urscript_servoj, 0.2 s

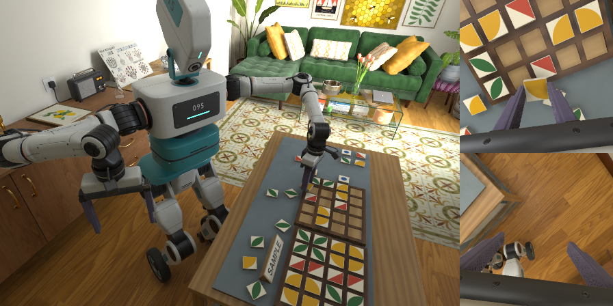R joints 127 81 -107 116 -76 105 -119, 350 -390 241, 0 0 -100, -42 -91 0, 128. L joints 97 56 -109 98 -88 77 54, 469 312 70, -1 1 -100, 21 -98 -1, 44. Torso joints 275. Base. Camera 905 -510 818, -62 55 -57, 65 76 2
servoj([2.2199, 1.4202, -1.8630, 2.0318, -1.3256, 1.8377, -2.0749]) # right
rq_move(0) # right
servoj([1.6915, 0.9803, -1.8938, 1.7155, -1.5351, 1.3495, 0.9344]) # left
rq_move(167) # left
set_torso([0.275])
set_base([0.000, 0.000, 0.0000])

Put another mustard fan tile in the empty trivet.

servoj([2.2199, 1.4210, -1.8628, 2.0310, -1.3246, 1.8378, -2.0760]) # right
servoj([1.6673, 0.8112, -1.8759, 1.5648, -1.5041, 1.3375, 1.1021]) # left
rq_move(175) # left
set_base([0.000, 0.000, 0.0001])
